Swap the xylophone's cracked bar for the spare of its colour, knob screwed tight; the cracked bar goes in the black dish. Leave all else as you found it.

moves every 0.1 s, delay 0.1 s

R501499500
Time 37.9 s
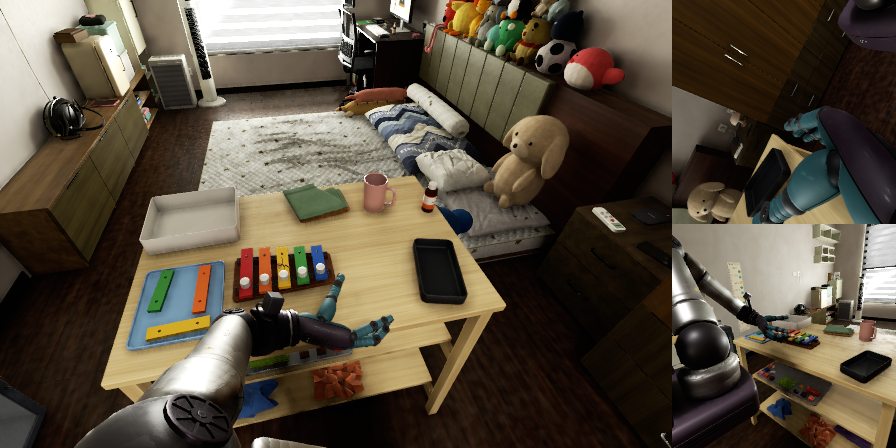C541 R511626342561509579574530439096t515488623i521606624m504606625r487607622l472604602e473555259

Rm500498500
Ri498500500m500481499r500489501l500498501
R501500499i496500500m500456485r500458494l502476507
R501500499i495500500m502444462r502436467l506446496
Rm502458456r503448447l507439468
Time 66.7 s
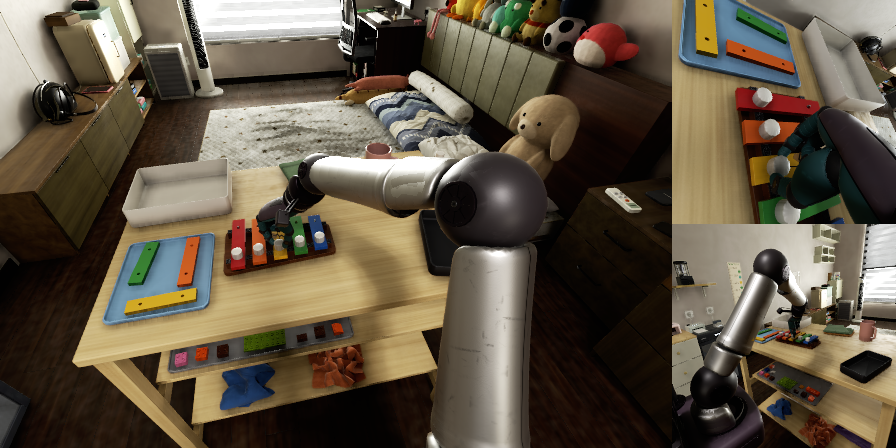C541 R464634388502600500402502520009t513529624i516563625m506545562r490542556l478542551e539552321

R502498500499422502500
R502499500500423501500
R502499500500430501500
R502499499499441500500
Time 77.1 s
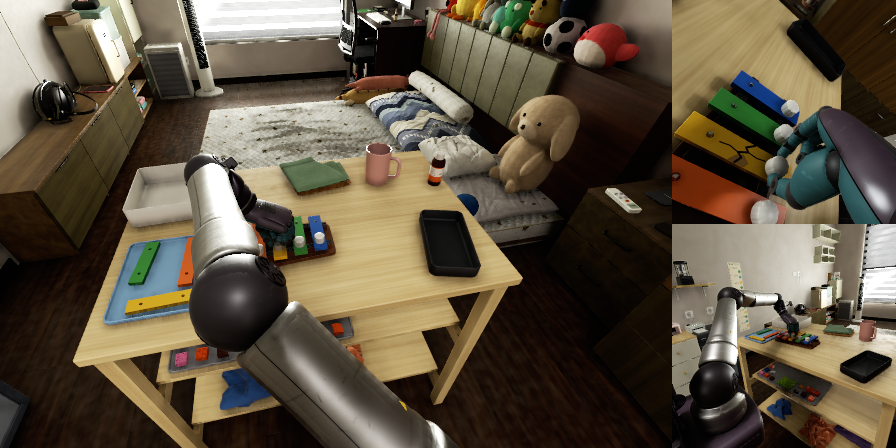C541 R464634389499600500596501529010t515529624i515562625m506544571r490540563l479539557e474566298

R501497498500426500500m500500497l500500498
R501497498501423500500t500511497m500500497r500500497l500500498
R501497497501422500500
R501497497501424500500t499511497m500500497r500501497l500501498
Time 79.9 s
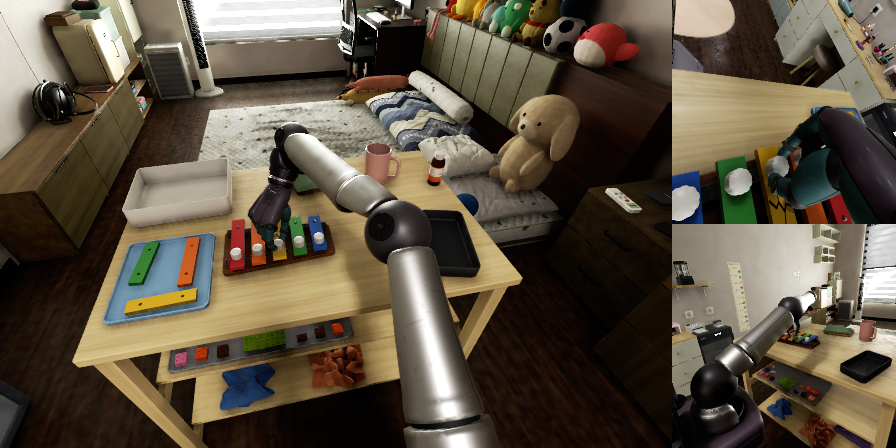C541 R464633388500600500452500412010t515529624i515563625m506545563r490543556l478542551e521581340

R501498500500517500500t500499500i500501500
R501498500500531500500t500497500i500503500
R502497500500549500500t500497500i500504500
R501497499500563500500
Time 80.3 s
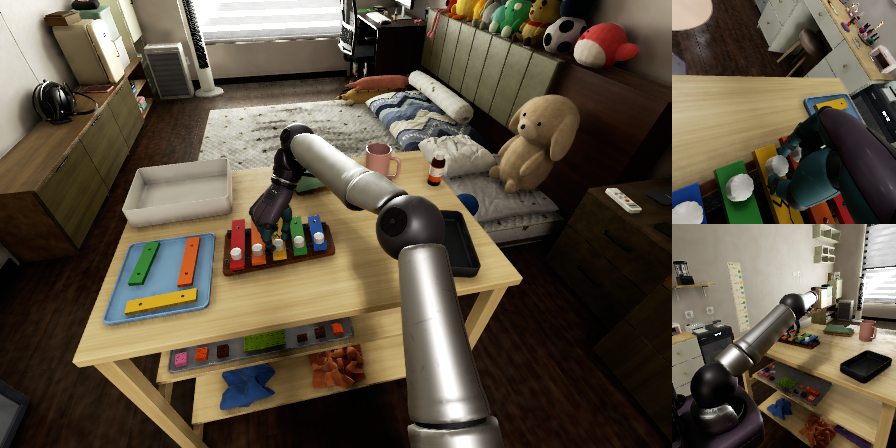C541 R464633388500600500431500427014t514526624i515566625m506545563r490543556l478542551e529575338

R502497498500573500500
R502498498500578501500i500501500m500499503r500499502l500499502e529433447
R502498498500580501500i500501500m500499506r500497504l500499503
R503499499501579501500i500502500r500498506l501497504
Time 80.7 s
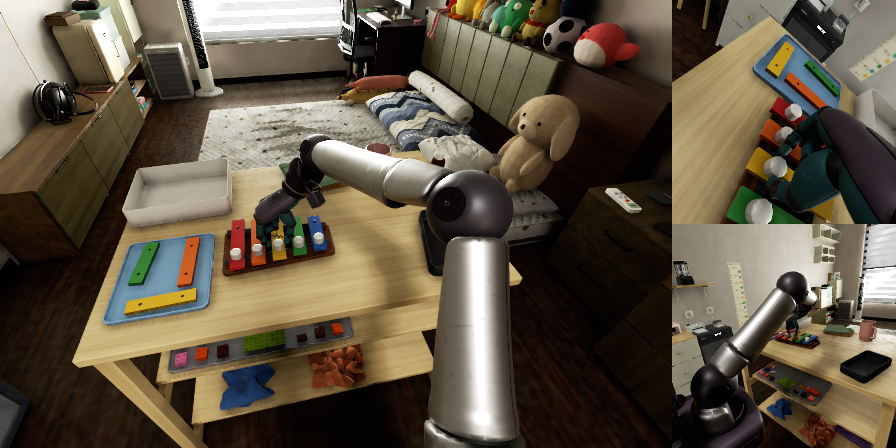C541 R463633388501600499400501496016t514525624i516568625m506544566r490541558l478541552e540556324

R503499500501575501500m500501504r500499503l501499505
R503498500502569501500m500501504r500500502
R502497500502563501500m500500502r500500502l500500503
R502496500502558501500m500500502l500499502
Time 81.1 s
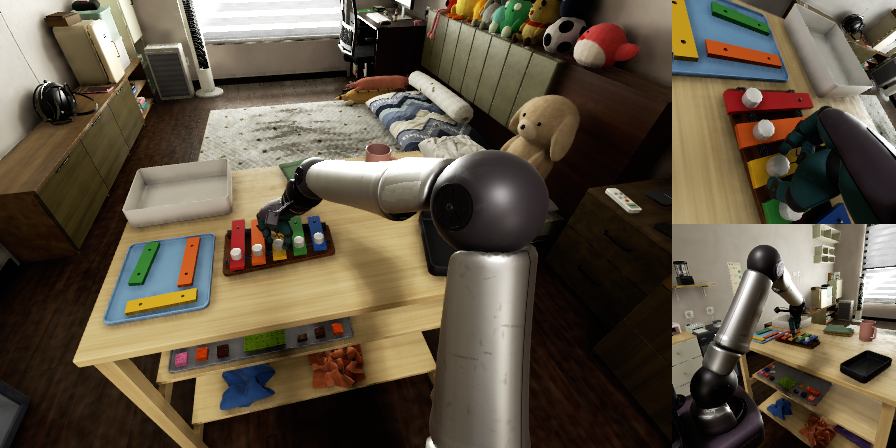C541 R464634388501600498420502559017t514525624i516570625m506545571r490540562l479540557e533544311

R501496500502554501500m500500502r500500502l500500502
R501496500502552500500r500500502
R501496500502553500500r500500502l501500501
R501496500501555500500m500499501r500500502
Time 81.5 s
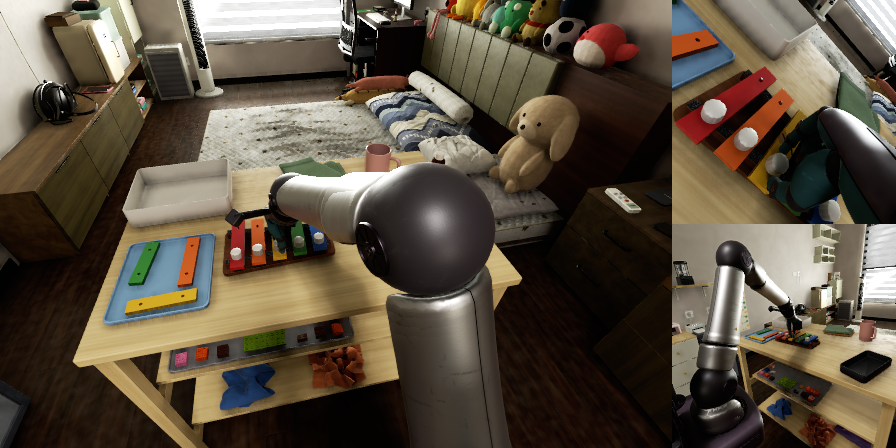C541 R464634388500600498471502596017t514525624i516570625m506544573r490540565l478539559e510539294

R500496500502559499500
R500496500502566499500m500499501
R500497500502572498500m500500501
R500497500502577498500
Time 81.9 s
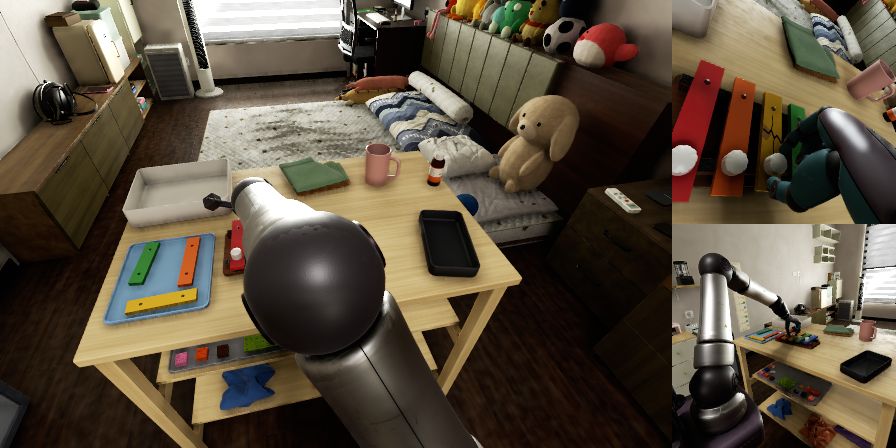C541 R464634389499600498536502593017t514525624i516570625m506543574r490540566l479539560e490546287

R499498499501579498500
R499499498501580498500
R499500497500574498500t501499500i499497500
R499501496500563498500
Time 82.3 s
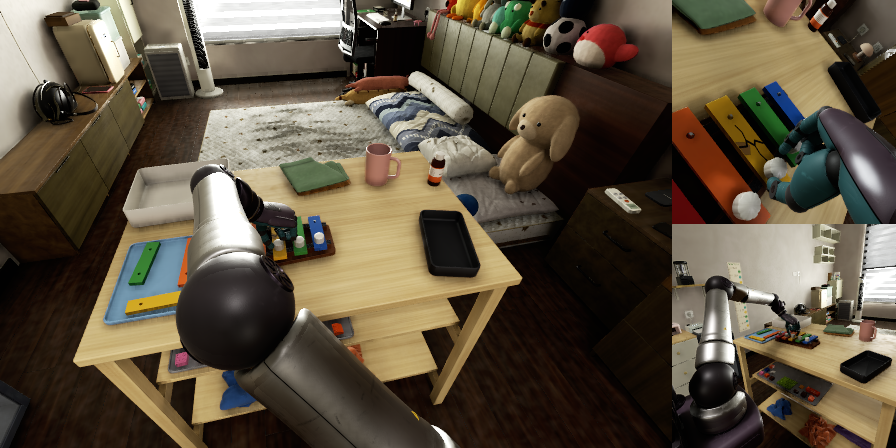C541 R465633389499600500593501537017t514524624i515569625m506544574r490540566l479539560e475564296

R499501496499545499500i500496500
R500500496499524499500i500496500
R500499497499502500500t500499500i500496500
R501498498499483500500i500496500
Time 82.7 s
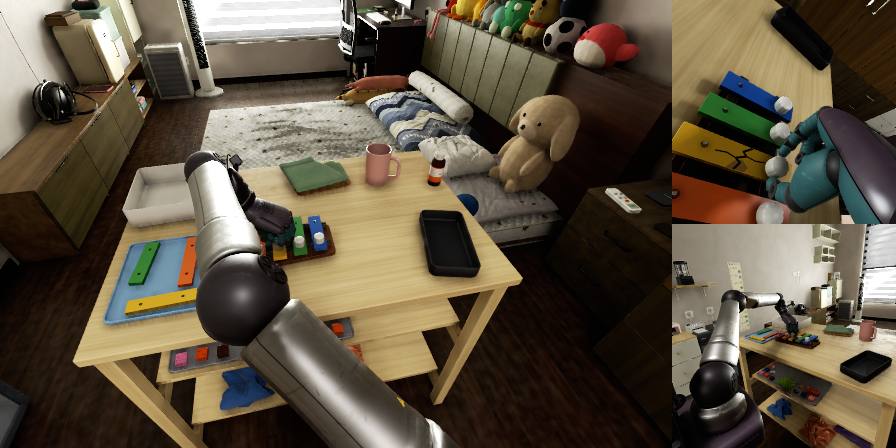C541 R464634388500600500600500501016t515524624i515565625m506544574r490540566l479539560e473573305

R500498498500464500500t500504500i500497499
R501497499500447500500t501508499i501493498m500500497r500500498l500500498
R500497498500434500500t501512498i502490497r500500497
R501497498500426500500m500500497r500500497l501500497
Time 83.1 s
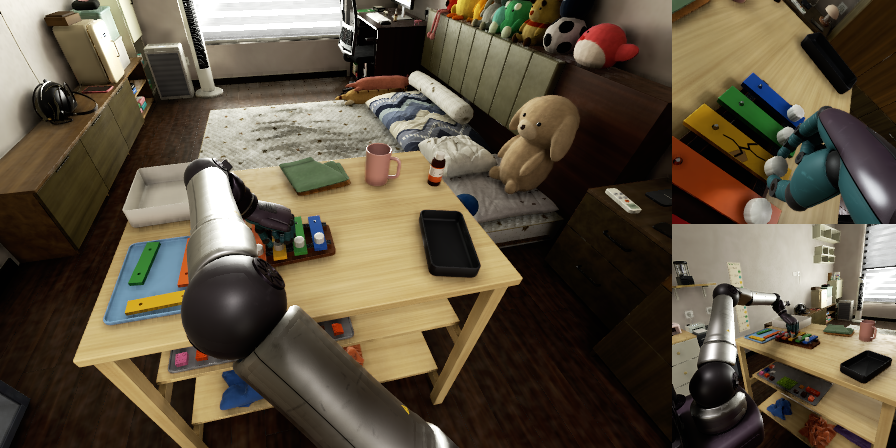C541 R464633389499600499589501545010t515528624i516562625m506544572r490540564l479539558e476562294

R500497498501422500500t500509498i501491497m500500497r500500497
R500497497501421500500t500509498m500500497r500500497l501501497
R500497497501424500500m500500497r500500497
R500497497502431500500i502490498m500500497r500500497l500500498
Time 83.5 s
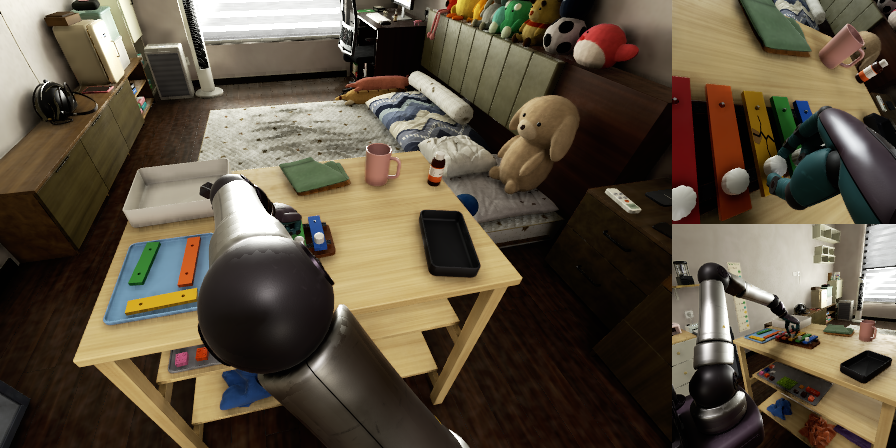C541 R464633389500600498529502596009t516529624i515562625m506544569r490540561l479540555e491546287

R500497497502437501500m500500497r500501497l500500498
R501497497502443501500
R501497498501446501500t499507498m500500497r500501498l500501498
R501497498501448501500
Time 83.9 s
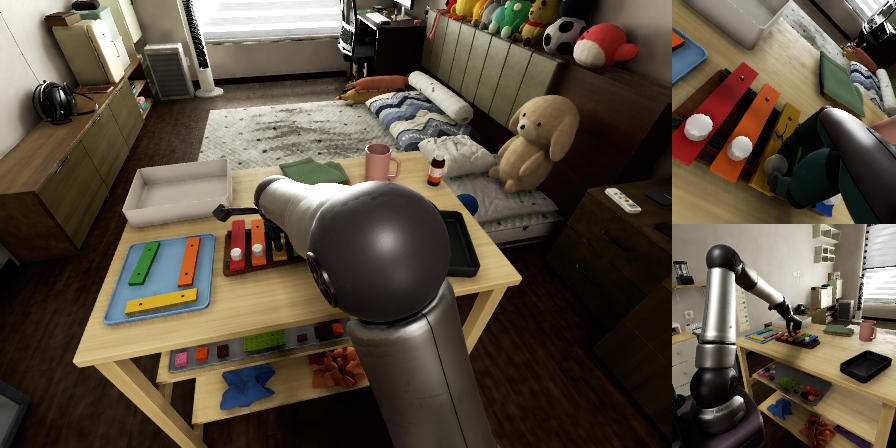C541 R464633388501600499467502594009t516530624i516563626m507544565r490541558l479540553e511539294

R501497499501446501500
R501498499501443501500i501488496m500501498r500501499l500501499
R501497499500438502500
R501497499500432502500
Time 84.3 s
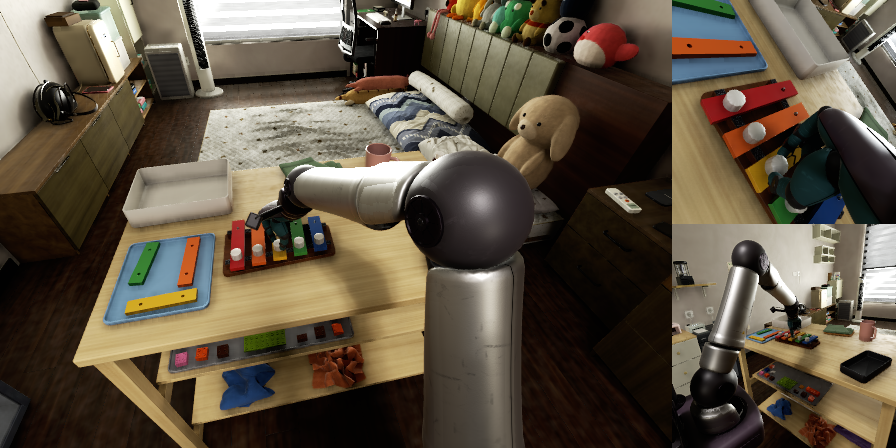C541 R464633388502600500421502561009t515530623i515563625m507545563r490542557l478541552e530542307

R502497499499427502500r499501499
R502498499499423503500
R503498499499422503500
R503499500499422502500
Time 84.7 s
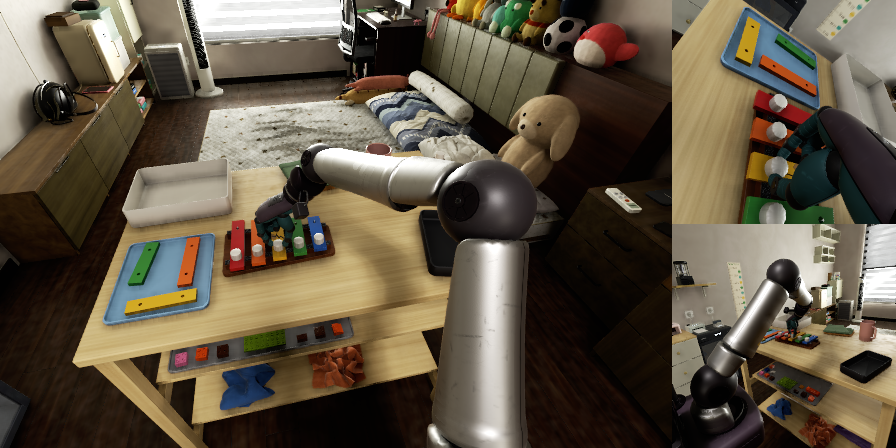C541 R463633388501600500401501487010t514528624i515562625m507545562r490542556l478541551e539558326

R503499500500423501500
R503500499499431501500
R503500499499442500500
R503499499499461500500
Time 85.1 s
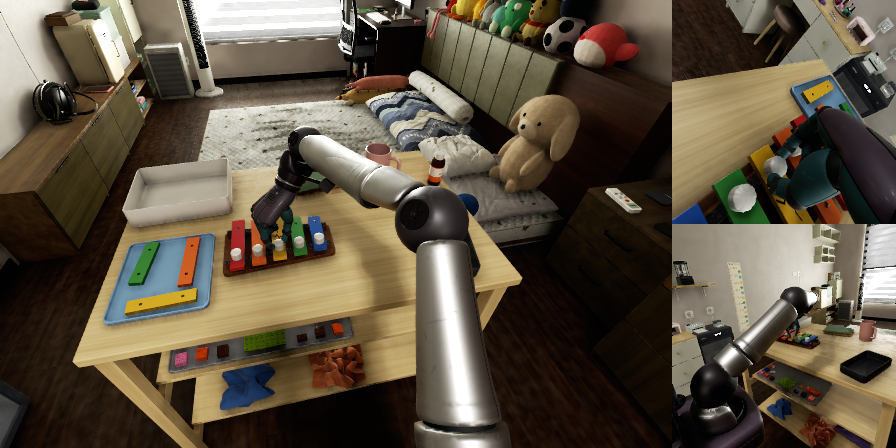C541 R464633388499600500437500423010t516529624i515562625m507545562r490542556l478541551e528576338

hold
hold
hold
hold
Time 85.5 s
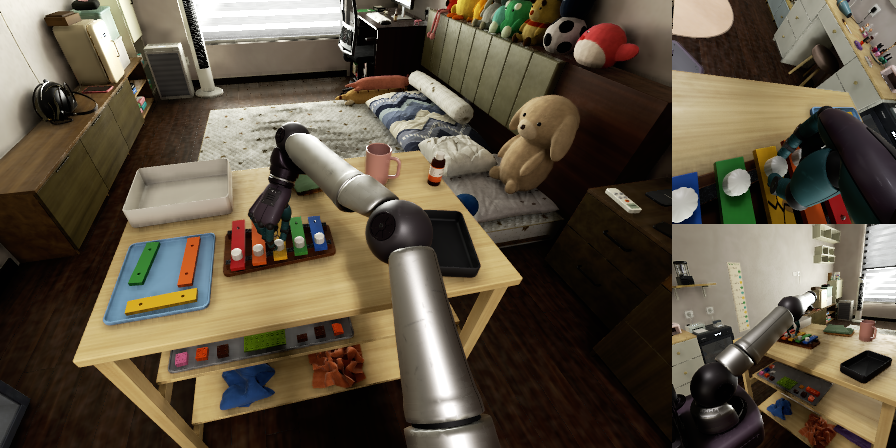C541 R464633388499600500452499412010t515529624i515562625m507545562r490542556l478541551e522581340

R501499499
Rt501506499i501492498
R502499499500502499500t500502499i500497499
R502499500500506500500t500499500i500501500
R502499500500518500500t500497500i500503500
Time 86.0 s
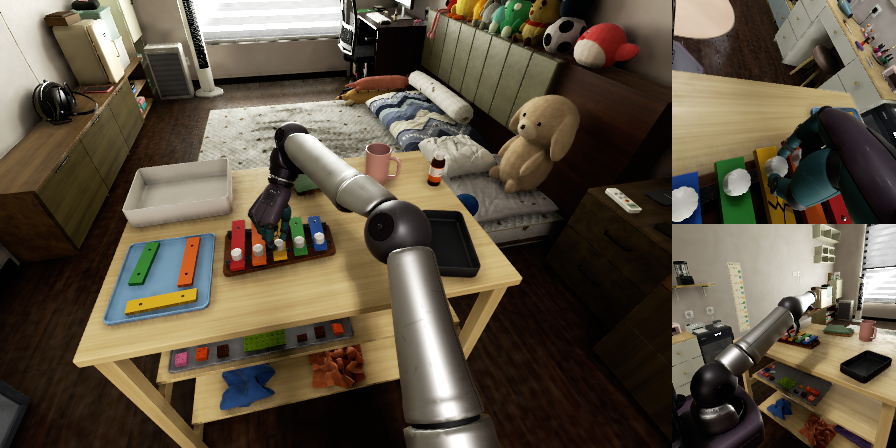C541 R464633388500600500451500413011t515528623i515563625m507545562r490542556l478541551e522581340

R501498500501532500500t500496500i500503500
R501498499501549500500t500497500
R501497499500563500500t500499500
R501497498500573501500t500501500
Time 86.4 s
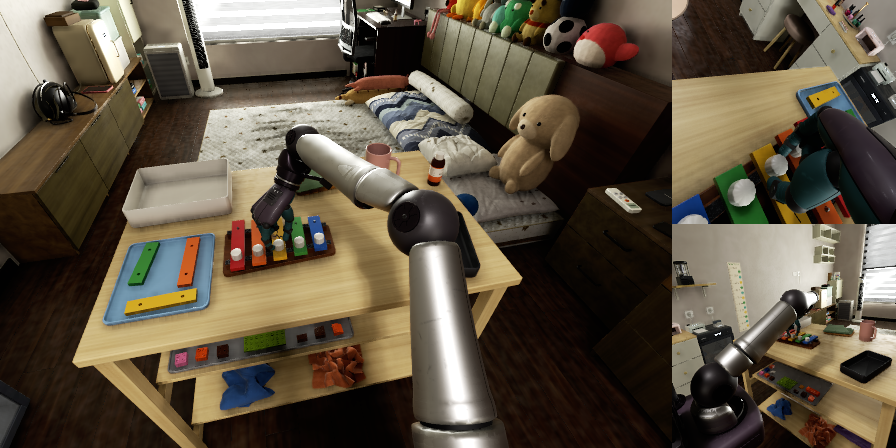C541 R464633388501600500420501440016t514525624i515567625m507545562r490542556l478541551e533571336

R501497498500578501500
R502498498500579501500t500500501i500502500m500499505r500500503l500499502
R502499499500579501500m500498507r500499504l501498505
R503499499501575501500i500502500m500499509r500498507l500499504
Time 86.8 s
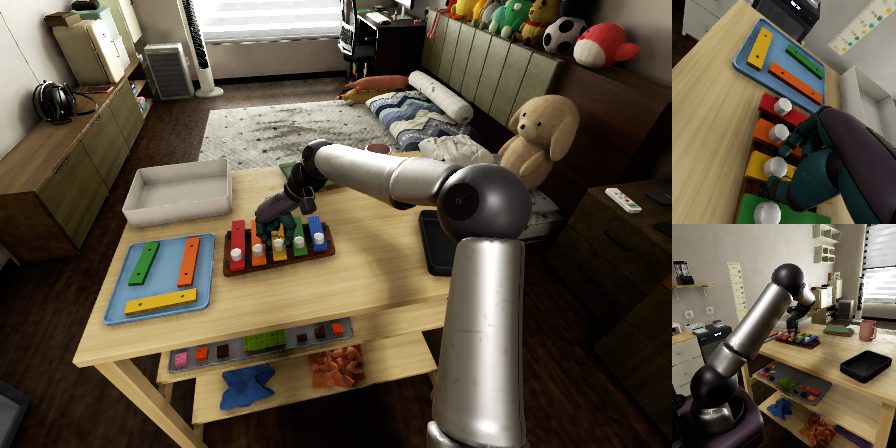C541 R464633388501600499401501517016t514525624i515568625m507544566r490542559l478540553e540551320

R502498499501570500500t501499500i500501500m500498504r500499504
R502497500502564500500i500501500m500499503r500501503l500500502
R502496500502558501500m500500502r500500502
R501496500502554501500m499501503r500500502
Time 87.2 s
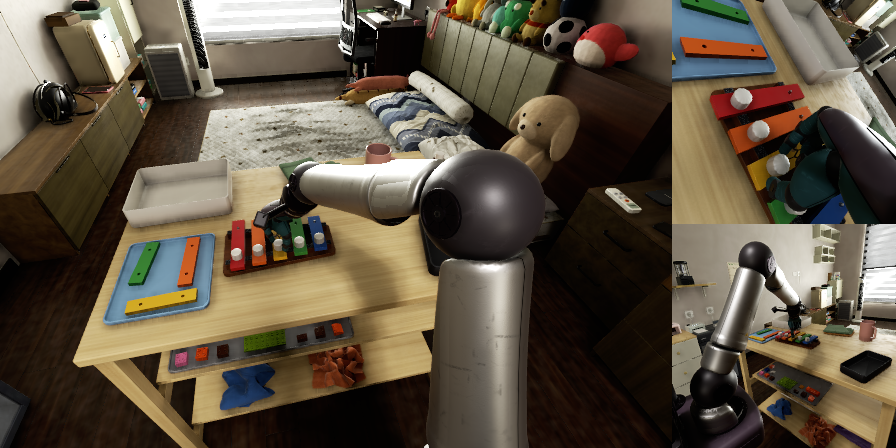C541 R464634388501600498436503577016t515524624i515569625m507542572r490541563l478540557e525540303

R501496500502552501500l501500502
R500496500502553500500r500500502
R500496500502554500500m500501501
R500496500502559499500r500499501l500500501
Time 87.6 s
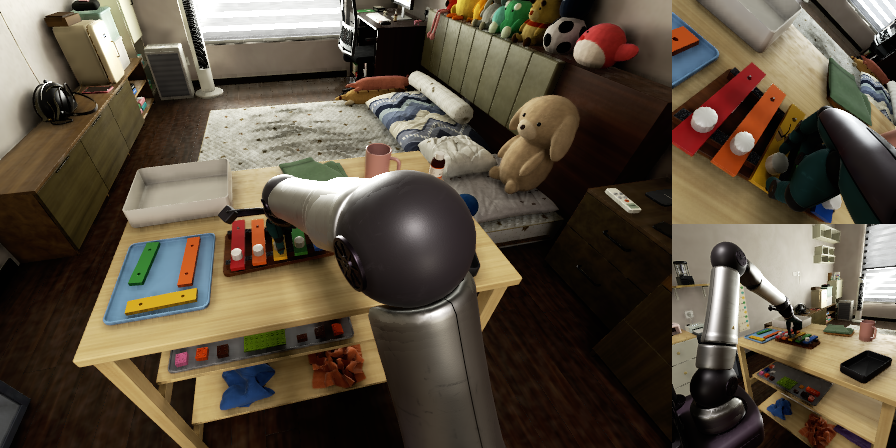C541 R464634388500600498486502599017t515524624i515570625m506543574r490541566l479540559e506540292

R500496500502566499500l500499501
R500497500502573498500
R499497500502577498500
R499498499502579498500
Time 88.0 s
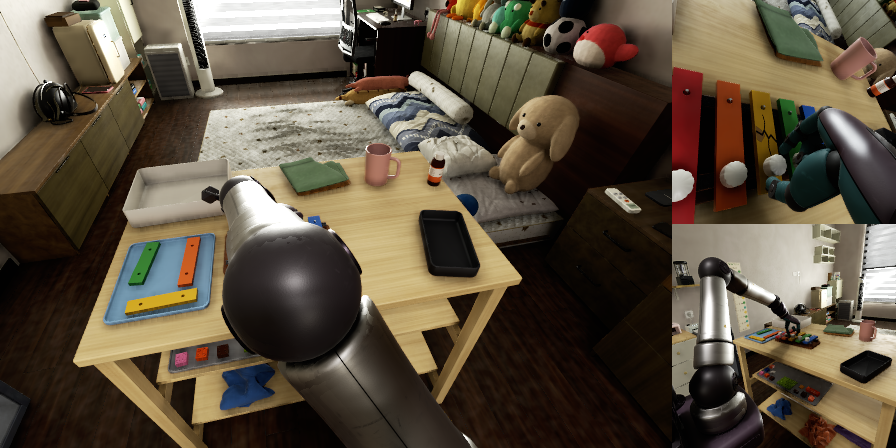C541 R465633389499600498554502584017t515524624i515570625m506544574r490540566l478539560e486549288

R499499498501579498500
R499500497500574498500i500495500
R499501496499563498500
R499500496499545499500
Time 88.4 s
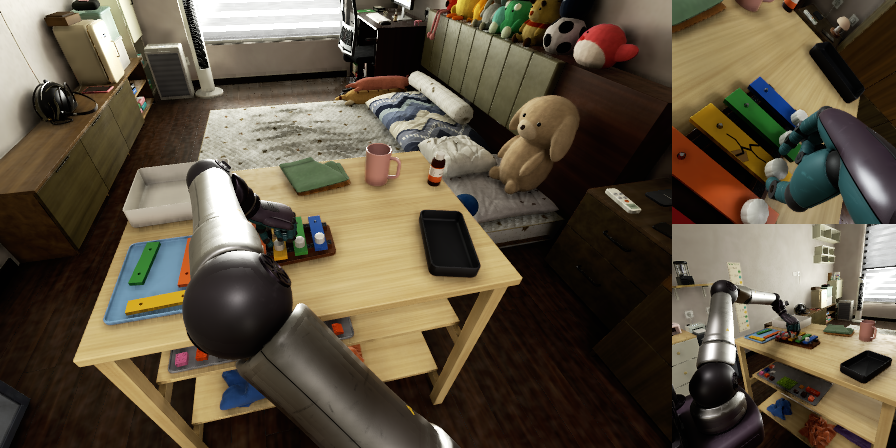C541 R465633389499600501598501521016t515524624i515567625m506544574r490540566l478539560e475567300

R500499496499524499500i500495500
R500498497500502500500t500505499i500496499m500500499
R500498498500483500500t500503500i500497500m501500500
R500498498500464500500t500504500i499500500m500500501
